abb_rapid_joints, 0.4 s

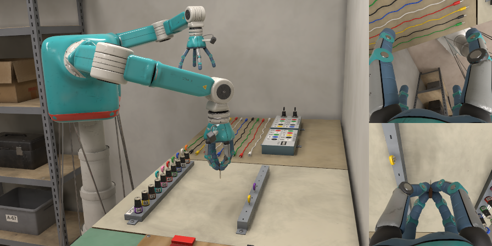R joints 42 87 -58 91 91 -72 -96, 406 -547 120, 0 -1 -100, -33 94 -1, 6, tips 0 -10 122, 10 0 122, 0 10 122, -10 0 122. L joints 94 41 -64 90 -80 101 -19, 459 108 342, 0 0 -100, 0 -100 0, 126, tips 0 73 123, 73 0 123, 0 -73 123, -73 0 123. Torso joints 519. Base. Camera 185 -1582 498, 12 97 -23, 99 -13 -5
T_ROB_R: MoveAbsJ [42.5,87.4,-58.2,90.8,91.3,-71.9,-95.8], vmax, fine, tool0;
T_ROB_R: g_MoveTo 5.9;
T_ROB_R: Set_thumb [0.0,-9.6,122.1];
T_ROB_R: Set_index [10.4,0.0,121.7];
T_ROB_R: Set_middle [0.0,9.7,122.0];
T_ROB_R: Set_ring [-10.2,0.0,121.7];
T_ROB_L: MoveAbsJ [93.7,40.9,-63.9,90.4,-80.0,101.2,-19.4], vmax, fine, tool0;
T_ROB_L: g_MoveTo 126.1;
T_ROB_L: Set_thumb [0.0,72.7,123.1];
T_ROB_L: Set_index [72.8,0.0,123.1];
T_ROB_L: Set_middle [0.0,-72.8,123.1];
T_ROB_L: Set_ring [-72.8,0.0,123.1];
Set_torso [518.6];
Set_base [0.0,0.0,0.0];

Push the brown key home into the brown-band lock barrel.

T_ROB_R: MoveAbsJ [29.0,107.3,-59.0,120.7,90.5,-56.0,-83.0], vmax, fine, tool0;
T_ROB_R: g_MoveTo 0.0;
T_ROB_R: Set_thumb [0.0,-3.6,119.1];
T_ROB_R: Set_index [2.5,0.0,117.8];
T_ROB_R: Set_middle [0.0,-0.3,117.0];
T_ROB_R: Set_ring [-1.2,0.0,116.7];
T_ROB_L: MoveAbsJ [93.7,40.9,-63.9,90.5,-80.0,101.2,-19.4], vmax, fine, tool0;
